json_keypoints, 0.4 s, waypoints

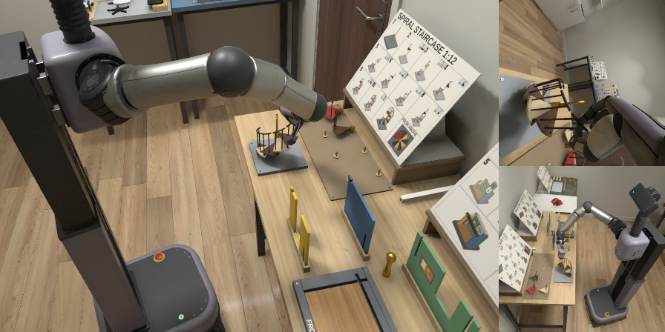R 528 -141 157, 37 27 -89, -24 95 19, 0, tips 15 30 91, 16 42 92, 6 38 53, -8 37 47. Base. Camera 39 -964 856, 29 69 -67, 90 -43 -5
{"arm": {"points": [483.5, -173.1, 264.0, 530.3, -150.3, 155.4, 525.4, -131.2, 159.2], "thumb": [14.8, 29.9, 90.6], "index": [16.0, 42.5, 91.7], "middle": [5.7, 37.8, 52.5], "ring": [-8.2, 36.5, 47.0]}, "base": [0.0, 0.0, 0.000]}

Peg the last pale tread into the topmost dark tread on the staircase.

{"arm": {"points": [483.5, -173.0, 263.9, 531.9, -156.2, 154.2, 524.0, -125.1, 160.3], "thumb": [14.6, 21.0, 90.5], "index": [14.0, 56.8, 91.5], "middle": [5.7, 36.8, 58.6], "ring": [-8.2, 35.5, 51.0]}}
